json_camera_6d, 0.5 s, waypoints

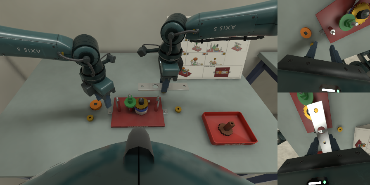R 93 -28 504, 0 65 76, -1 -76 65, 35. L -129 30 492, 1 64 76, 75 50 -43, 42. Base. Head 0 50. Camera 511, 0 -64 -76
{"right": {"position": [0.093, -0.028, 0.504], "rotation": [-1.000, 0.008, -0.002, -0.008, -0.763, 0.647], "gripper": 0.035}, "left": {"position": [-0.129, 0.030, 0.492], "rotation": [0.660, -0.577, 0.481, 0.751, 0.502, -0.429], "gripper": 0.042}, "base": [0.000, 0.000, 0.000], "head": [0.000, 0.871]}

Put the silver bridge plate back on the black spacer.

{"right": {"position": [-0.003, -0.009, 0.483], "rotation": [-1.000, 0.006, -0.005, -0.008, -0.762, 0.648], "gripper": 0.025}, "left": {"position": [-0.204, 0.089, 0.539], "rotation": [0.276, -0.733, 0.622, 0.961, 0.209, -0.180], "gripper": 0.042}, "base": [0.000, 0.000, 0.000], "head": [-0.001, 0.870]}
